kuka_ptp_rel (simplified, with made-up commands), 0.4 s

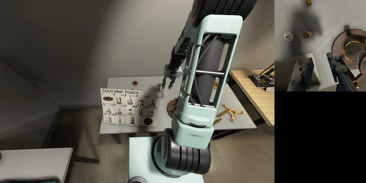R joints 10 34 -3 112 3 34 -11, 471 -103 951, -1 0 -100, -8 -100 0, 36. Torso joints 449. Base. Camera -8 133 1575, 58 -2 -82, -4 -100 0

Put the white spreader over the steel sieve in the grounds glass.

PTP_REL {A1 -9.36, A2 8.30, A3 -0.46, A4 -6.89, A5 1.07, A6 -1.81, A7 10.47}
